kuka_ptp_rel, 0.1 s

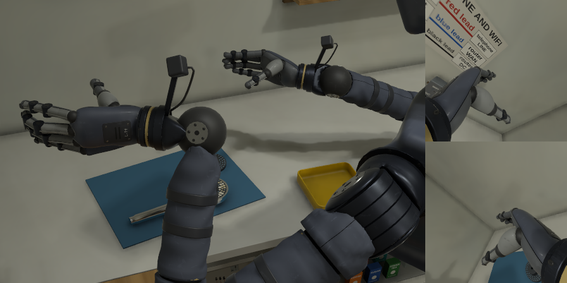R joints 22 44 -29 130 2 -37 130, 551 -110 274, 49 87 -4, 87 -48 11, 96, tips 15 -12 123, 21 106 124, 4 106 125, -13 107 122, -28 104 102. L joints 37 48 6 137 8 -92 120, 513 401 461, 99 -16 -2, -16 -99 -3, 96, tips 15 12 123, 21 -106 124, 4 -106 125, -13 -107 122, -28 -104 102. Torso joints 650. Base. Camera -132 859 926, 50 -64 -58, -79 -62 0

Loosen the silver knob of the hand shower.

R: PTP_REL {A1 -0.06, A2 0.06, A3 0.06, A4 0.02, A5 0.01, A6 0.06, A7 0.03}
L: PTP_REL {A1 0.09, A2 0.00, A3 -0.09, A4 0.04, A5 -0.03, A6 -0.09, A7 0.01}
SET_base({forward 7.0, left 0.0, turn_left 0.48})
